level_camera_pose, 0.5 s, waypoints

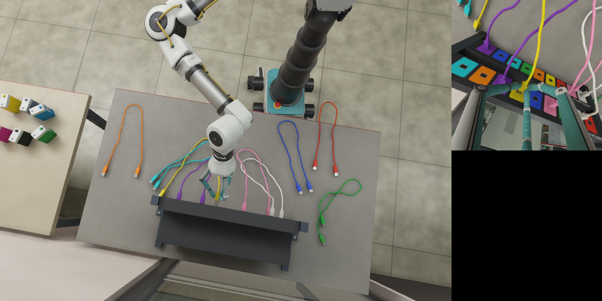R -24 1034 48, -6 83 -56, 98 -6 -19, 7, tips 0 -19 198, 5 2 198, -4 3 198. Base. Camera 1218, 0 98 20, 100 0 0
R494759262494583444598494481007t500500500i500500500m500500500 B500500500

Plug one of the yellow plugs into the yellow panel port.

R493758259494583444598494480006t500519494i488484492m512488494
